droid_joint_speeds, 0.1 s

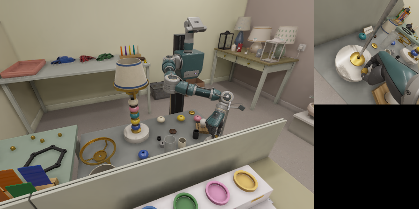R joints 85 22 -93 75 50 -98 127, 672 -110 53, 17 5 -98, 35 -94 1, 6, tips 15 32 124, 15 62 125, 7 44 66, -10 40 59, -21 39 53. Torso joints 527. Base. Camera 1196 -613 659, -82 25 -52, 30 95 -1

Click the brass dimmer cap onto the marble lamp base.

[0.01, 0.00, 0.01, 0.00, 0.01, -0.01, -0.02, 1.00, 0.000, 0.000, 0.000, 0.000, 0.000, 0.000, 0.000, 0.000, 0.000, 0.000, 0.000, 0.000, 0.000, 0.000, 0.000, 0.000, 0.000, 0.000, 0.00]
